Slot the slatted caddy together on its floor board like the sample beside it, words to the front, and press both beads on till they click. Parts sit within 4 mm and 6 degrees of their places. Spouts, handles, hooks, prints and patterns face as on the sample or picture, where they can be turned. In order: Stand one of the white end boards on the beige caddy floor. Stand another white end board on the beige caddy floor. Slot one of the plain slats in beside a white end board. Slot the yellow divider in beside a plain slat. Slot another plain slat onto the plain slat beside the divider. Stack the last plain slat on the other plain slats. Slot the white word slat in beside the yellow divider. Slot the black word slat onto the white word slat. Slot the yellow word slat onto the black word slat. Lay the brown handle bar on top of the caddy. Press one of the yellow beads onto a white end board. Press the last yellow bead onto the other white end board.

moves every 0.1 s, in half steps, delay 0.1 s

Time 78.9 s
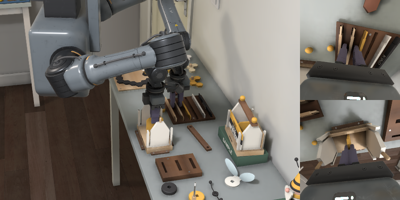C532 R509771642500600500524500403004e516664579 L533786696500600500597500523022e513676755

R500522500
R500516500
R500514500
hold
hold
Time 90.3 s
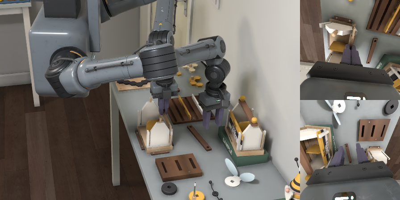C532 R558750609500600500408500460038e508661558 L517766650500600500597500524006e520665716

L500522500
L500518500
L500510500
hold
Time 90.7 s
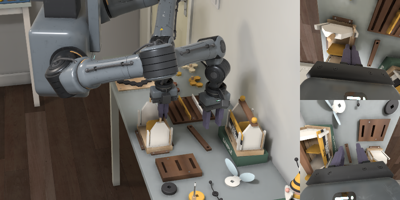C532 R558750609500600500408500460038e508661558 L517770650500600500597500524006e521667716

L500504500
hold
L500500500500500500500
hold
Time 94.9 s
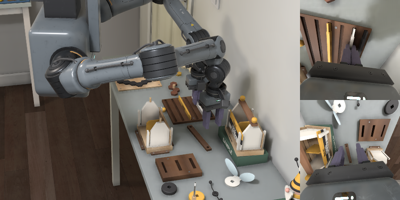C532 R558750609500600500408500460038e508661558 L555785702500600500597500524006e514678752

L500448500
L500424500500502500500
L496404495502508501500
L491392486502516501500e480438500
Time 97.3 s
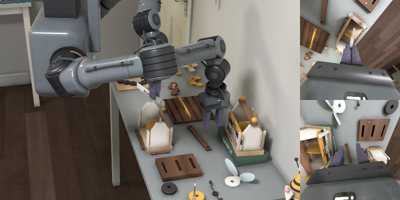C532 R558750609500600500408500460038e508661558 L506744639501600500412501452006e505639707

L472558464500546500500
L484570478500528500500
L493562490500514500500
L497544498e509520482
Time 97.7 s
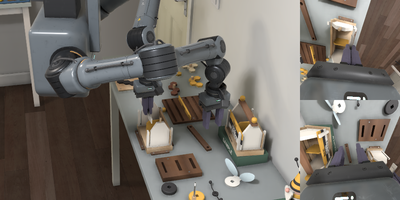C532 R558750609500600500408500460038e508661558 L502756634500600501403500475006e507644697

L500524500e503508492
hold
hold
L498512499497500500500
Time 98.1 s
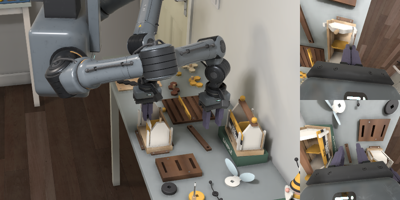C532 R558750609500600500408500460038e508661558 L502760634500600500403501475006e508647695

L498526499
L500532500
L501532498
L500532500
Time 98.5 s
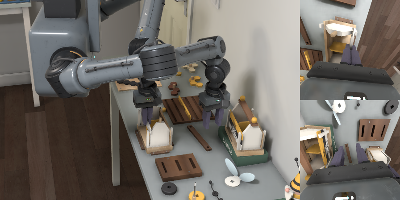C532 R558750609500600500408500460038e508661558 L501767633500600499403500475006e510651693

L500534500
L500544500
L500552500
L500546500
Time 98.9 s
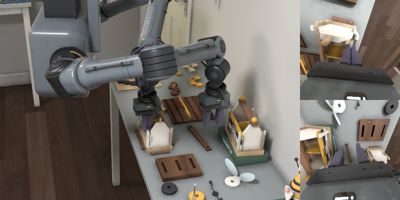C532 R558750609500600500408500460038e508661558 L501776633500600499403500475006e513658690

L500534500
L502520501
hold
hold
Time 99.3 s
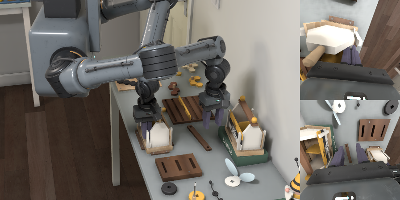C532 R558750609500600500408500460038e508661558 L501781633500600500403500476006e514661688

hold
L500500500500500500500
hold
hold
hold
L500500500500500500516
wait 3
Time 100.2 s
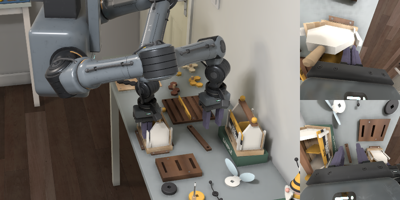C532 R558750609500600500408500460038e508661558 L501781633500600500403500476020e514661688

hold
hold
L500494500
L502480501
L503458502
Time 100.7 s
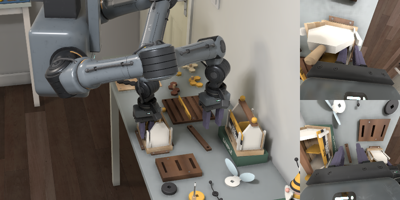C532 R558750609500600500408500460038e508661558 L501779633500600500403500476022e514659689

L503428502
L510408510
L523406523
L542426537
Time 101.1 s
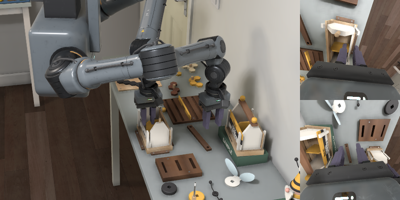C532 R558750609500600500408500460038e508661558 L504761636500600499403500476022e510648698

L560466556e493472565
L575500570e503492562
L582522574e511510558
L585532577e513518555
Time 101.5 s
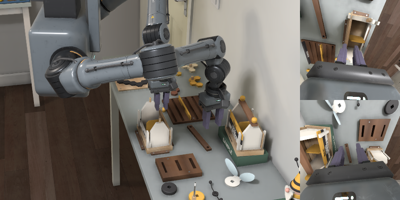C532 R558750609500600500408500460038e508661558 L519758650500600499403500476022e510646712

L585534577e512520550
L585534577e512524547
L584534574e521546559
L583534576e525564569
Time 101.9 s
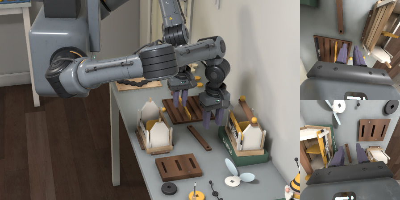C532 R558750609500600500408500460038e508661558 L538766666500600499403499476022e514653724

L584534579e522568564
L583536576e516568555
L578540572501502498500e513564542
L569546565e511560531
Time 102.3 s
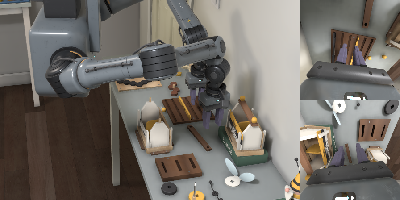C532 R558750609500600500408500460038e508661558 L556774683500600499403500476022e518668736

L555552550e512554514
L537554533e511552506
L518544516e509544502
L506528505e506528499
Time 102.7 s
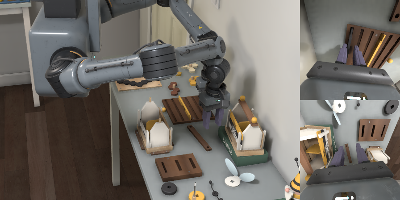C532 R558750609500600500408500460038e508661558 L565785691500600500403500477022e520679739

L503512500
hold
hold
L500498500500500500478
hold
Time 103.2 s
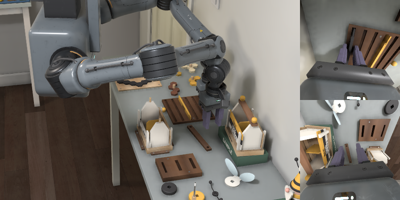C532 R558750609500600500408500460038e508661558 L565786691500600500403500477022e520680738

L500500500
hold
hold
hold
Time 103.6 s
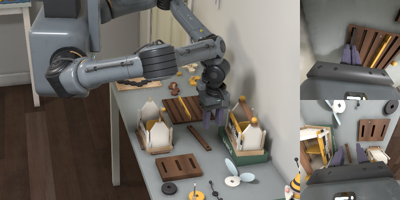C532 R558750609500600500408500460038e508661558 L565786691500600500403500477006e520680738

hold
L500488500
L498474499
L492466491
L477464480
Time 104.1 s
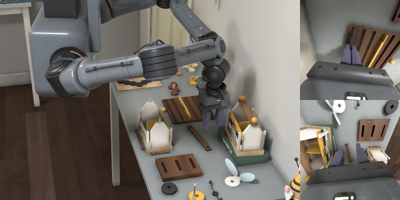C532 R558750609500600500408500460038e508661558 L564781691500600500403500477006e519677739

L456456462
L436448442
L423444429
L420444424
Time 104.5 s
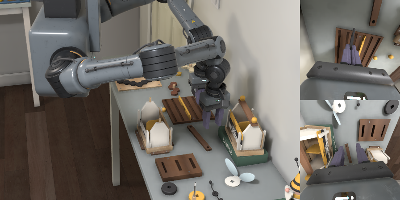C532 R558750609500600500408500460038e508661558 L552770679501600500403501477006e518671738

L418446426500498503500
L418444426
L417444424e497464458
L418444423e492452448
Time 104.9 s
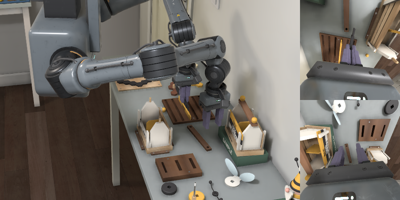C532 R558750609500600500408500460038e508661558 L534758662500600500403500476006e518664730

L418446426e485442441
L418444426e483448439
L418448426e487464438
L418456426e490476437
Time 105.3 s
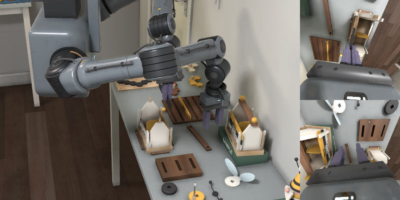C532 R558750609500600500408500460038e508661558 L515746646500600500403500476006e515653717

L430488434e496494436
L443526446e503514440
L461556465e512530451
L479570481
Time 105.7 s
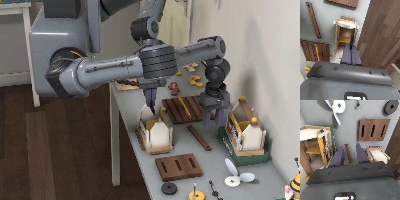C532 R558750609500600500408500460038e508661558 L503750634499600500403500476006e515655703

L493562492
R500500500 L498544499
L500522500
L500508500
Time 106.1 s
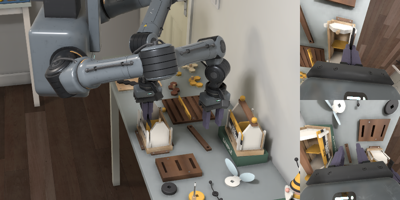C532 R558750609500600500408500460038e508661558 L502760633499600500403499476006e517661700

hold
hold
L500510500498500499500
L497522500
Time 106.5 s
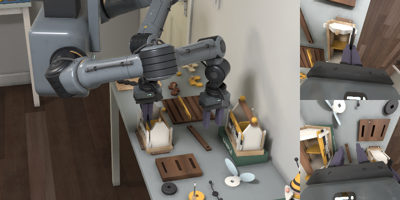C532 R558750609500600500408500460038e508661558 L502761633500600499403500476006e517662700

L497528500
L500526500
L500526500
L500528500
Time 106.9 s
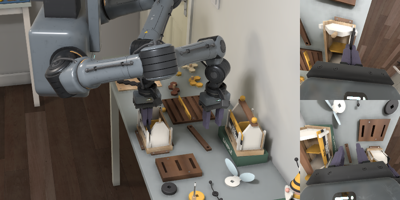C532 R558750609500600500408500460038e508661558 L501767633500600499403500476006e519666698

L500532500
L500534500
L500530500
L500526500
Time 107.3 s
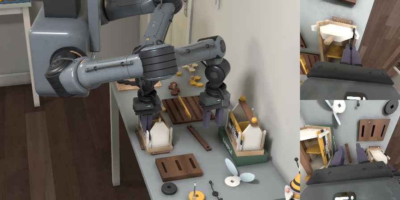C532 R558750609500600500408500460038e508661558 L501774633500600499403500476006e520670697

L500514500
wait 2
L500502500
L500500500498500499516
hold
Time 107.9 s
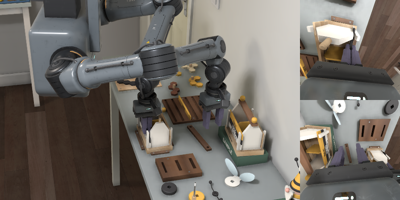C532 R558750609500600500408500460038e508661558 L501775633500600499403500476006e520671696

hold
L500500500500500500500
hold
hold
hold
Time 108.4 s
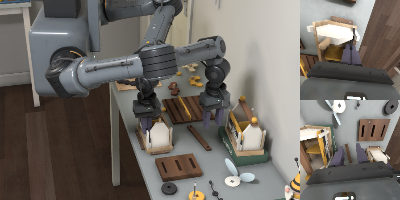C532 R558750609500600500408500460038e508661558 L501775633500600499403500476006e520671696

hold
hold
hold
L500498500
L502482501
